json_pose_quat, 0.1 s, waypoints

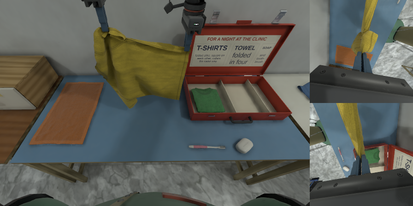R 666 -129 408, 0 0 -100, 100 6 0, 5. L 649 175 492, 0 0 -100, -100 -6 0, 3. Base. Head 0 50. Camera 141 1 686, 64 0 -77, 0 -100 0
{"right": {"position": [0.666, -0.129, 0.408], "rotation": [0.001, -0.687, -0.727, 0.002], "gripper": 0.005}, "left": {"position": [0.649, 0.175, 0.492], "rotation": [0.000, 0.728, -0.686, 0.000], "gripper": 0.003}, "base": [0.000, 0.000, 0.000], "head": [-0.001, 0.871]}

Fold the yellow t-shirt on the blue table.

{"right": {"position": [0.674, -0.136, 0.410], "rotation": [0.001, -0.669, -0.743, 0.002], "gripper": 0.007}, "left": {"position": [0.642, 0.167, 0.494], "rotation": [0.001, 0.744, -0.669, 0.000], "gripper": 0.000}, "base": [0.000, -0.001, 0.000], "head": [-0.004, 0.866]}
